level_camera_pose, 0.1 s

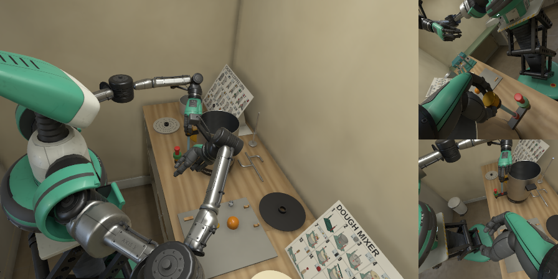R -56 622 598, -67 71 -22, 10 38 92, 29, tips 15 25 124, 24 69 125, 6 69 125, -10 40 66, -21 39 60. L -46 776 1005, -1 98 -18, 6 18 98, 30, tips 15 -23 124, 23 -69 125, 5 -68 125, -10 -43 56, -22 -42 51. Base. Camera 1034, 4 64 77, 100 -6 0
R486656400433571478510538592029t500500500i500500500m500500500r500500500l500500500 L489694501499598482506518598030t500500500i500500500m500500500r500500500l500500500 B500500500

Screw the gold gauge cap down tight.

R486656399433571478510538592030t500499500 L488693501499598482505518598015t501484496i499507498m500507498
